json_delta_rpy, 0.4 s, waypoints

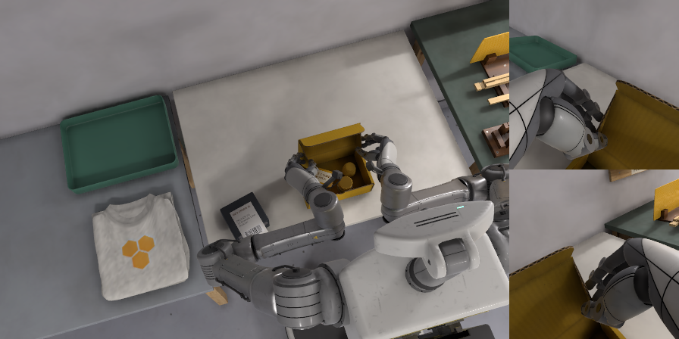R 498 -92 178, 58 43 -69, 61 -79 3, 12, tips 17 39 134, 25 74 138, 7 61 135, -11 47 60. L 499 84 181, 59 -43 -69, -61 -79 -3, 12, tips 16 -38 135, 25 -72 138, 7 -59 135, -11 -47 60. Base. Camera -36 299 1561, 37 -4 -93, -26 -96 -6

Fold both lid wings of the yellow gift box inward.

{"right": {"position": {"x": 1.8, "y": 3.9, "z": -2.7}, "rotation": {"roll": 0.2, "pitch": 0.2, "yaw": 1.4}, "grip": 0.28, "thumb": {"thumb_x": -2.2, "thumb_y": -12.6, "thumb_z": -1.5}, "index": {"index_x": 0.1, "index_y": -1.4, "index_z": -3.3}, "middle": {"middle_x": 0.0, "middle_y": 11.2, "middle_z": -1.3}, "ring": {"ring_x": 0.0, "ring_y": -3.3, "ring_z": 7.7}}, "left": {"position": {"x": 1.9, "y": -3.3, "z": -2.8}, "rotation": {"roll": -0.1, "pitch": 0.2, "yaw": -1.4}, "grip": 0.26, "thumb": {"thumb_x": -2.2, "thumb_y": 11.2, "thumb_z": -1.4}, "index": {"index_x": 0.1, "index_y": 0.1, "index_z": -3.8}, "middle": {"middle_x": 0.0, "middle_y": -12.5, "middle_z": 0.1}, "ring": {"ring_x": 0.0, "ring_y": 3.0, "ring_z": 7.0}}}
